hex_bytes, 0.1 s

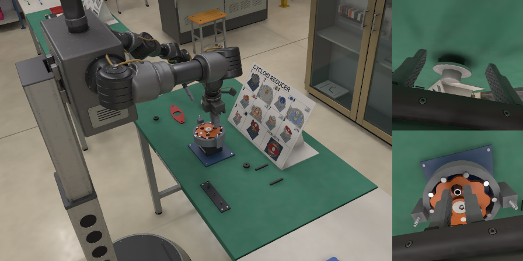R -11 981 1388, 0 100 0, 46 0 -89, 19. L -82 1079 1794, 38 79 -48, 78 0 62, 90. Base. Camera 1116, -5 59 81, 100 9 0

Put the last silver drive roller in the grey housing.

7958877807FF80081CD468008008008008008002DD800800800
